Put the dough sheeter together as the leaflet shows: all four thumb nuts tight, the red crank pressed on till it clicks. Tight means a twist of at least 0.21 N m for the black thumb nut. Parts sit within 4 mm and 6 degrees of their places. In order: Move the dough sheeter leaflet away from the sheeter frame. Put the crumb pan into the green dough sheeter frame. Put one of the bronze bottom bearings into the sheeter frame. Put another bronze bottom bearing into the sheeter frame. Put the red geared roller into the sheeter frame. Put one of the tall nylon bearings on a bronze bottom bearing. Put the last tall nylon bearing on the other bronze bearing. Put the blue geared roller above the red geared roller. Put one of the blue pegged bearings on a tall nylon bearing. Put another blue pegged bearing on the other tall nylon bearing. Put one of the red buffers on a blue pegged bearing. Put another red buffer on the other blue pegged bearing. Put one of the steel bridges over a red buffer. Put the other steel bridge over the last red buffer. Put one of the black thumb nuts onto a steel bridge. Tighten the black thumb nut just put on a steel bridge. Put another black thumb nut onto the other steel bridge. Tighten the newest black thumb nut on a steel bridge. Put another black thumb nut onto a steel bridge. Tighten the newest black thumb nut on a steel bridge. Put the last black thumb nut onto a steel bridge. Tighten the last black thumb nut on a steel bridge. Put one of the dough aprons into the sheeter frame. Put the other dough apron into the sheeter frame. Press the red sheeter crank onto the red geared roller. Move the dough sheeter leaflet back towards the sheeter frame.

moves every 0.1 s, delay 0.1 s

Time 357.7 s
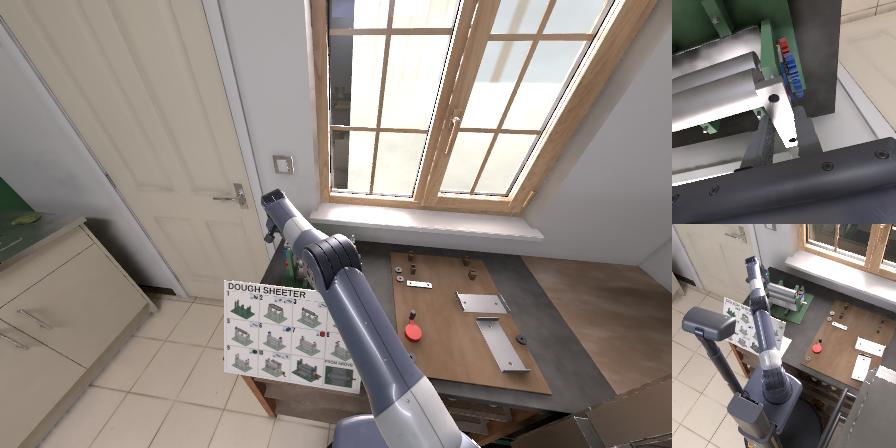C538 R458646420502594535400499506023e502581328

R500498498
R501498498
R502498498
R502498499
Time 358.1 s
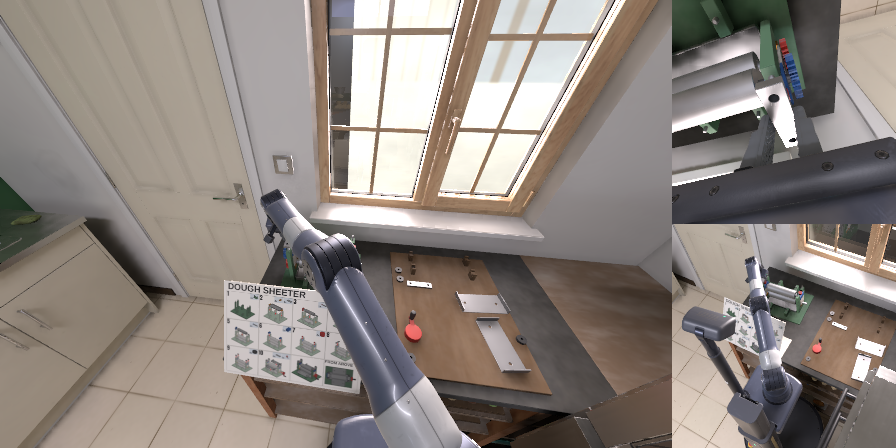C538 R458646419502593536400499506023e502581327

R502498500
R501499501
R500499500
hold
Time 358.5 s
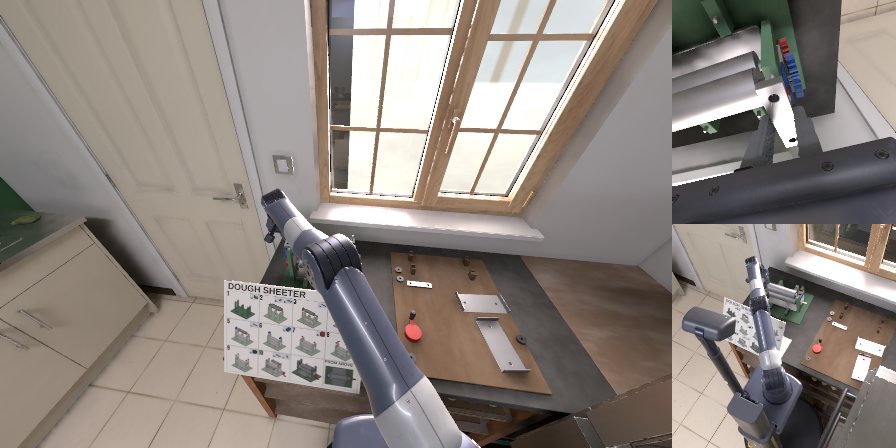C538 R458646420502594535400499506023e502581328

R501498499
R501498499
hold
hold
R501500499
